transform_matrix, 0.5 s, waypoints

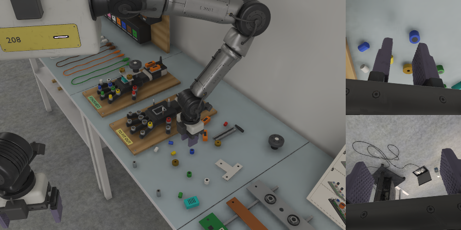R 518 13 336, 0 0 -100, 0 100 0, 94. L 78 419 60, 0 0 -100, 88 48 0, 31. Base. Camera 936 260 958, -74 8 -67, 12 99 -1
right matrix: -1.000 0.001 0.001 0.518 0.001 1.000 0.000 0.013 -0.001 0.000 -1.000 0.336; gripper: 0.094
left matrix: -0.481 0.877 0.003 0.078 0.877 0.481 0.000 0.419 -0.001 0.002 -1.000 0.060; gripper: 0.031
base: 0.000 0.000 0.000

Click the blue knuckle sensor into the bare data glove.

right matrix: -1.000 0.001 0.000 0.518 0.001 1.000 0.000 0.013 0.000 0.000 -1.000 0.336
left matrix: -0.482 0.876 0.004 0.095 0.876 0.482 0.002 0.427 -0.001 0.005 -1.000 0.049
